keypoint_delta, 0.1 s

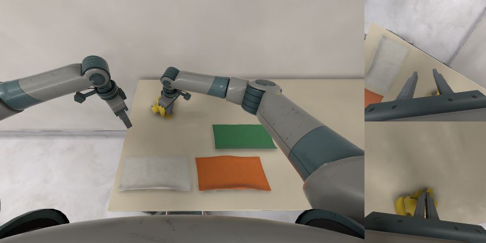R -71 662 521, -10 99 10, -56 2 -83, 4. L -248 542 380, 2 100 2, -64 0 77, 51. Base. Head 0 55. Camera 1489, 0 82 57, 100 0 0

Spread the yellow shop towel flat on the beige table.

R500451498499500498504500506 L488497501519499512514499508 B500500500
